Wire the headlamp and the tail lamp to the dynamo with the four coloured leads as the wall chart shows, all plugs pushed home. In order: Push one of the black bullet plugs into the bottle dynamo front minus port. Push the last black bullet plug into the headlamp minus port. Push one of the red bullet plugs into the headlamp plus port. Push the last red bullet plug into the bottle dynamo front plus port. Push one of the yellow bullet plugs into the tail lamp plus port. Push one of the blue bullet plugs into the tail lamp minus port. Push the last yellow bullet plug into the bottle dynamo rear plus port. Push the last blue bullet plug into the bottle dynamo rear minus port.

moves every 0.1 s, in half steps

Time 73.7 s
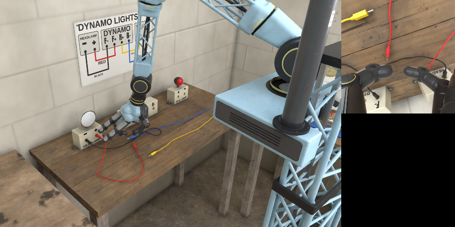C530 R460689536478597509412485455021t500477658i530624658m500522660r470624657e498510515

R536546495500524470500i500501499
R514532496500512484500
Ri500503497
R500504500
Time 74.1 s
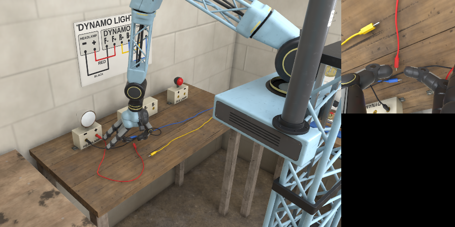C530 R465696535494599510406498466021t500477658i530623659m500522660r470625657e494515512

hold
hold
R503506504500502500500
R505516505
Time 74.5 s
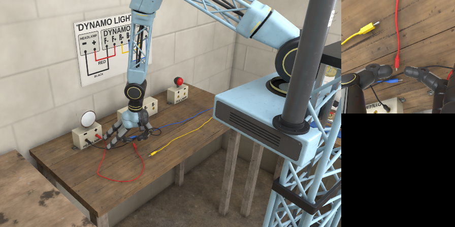C530 R465697536494599510406498466021t500477658i530622659m500522660r470625657e493516512

R503526506500504500500
R503534504
R502536500500502500500
R502534500
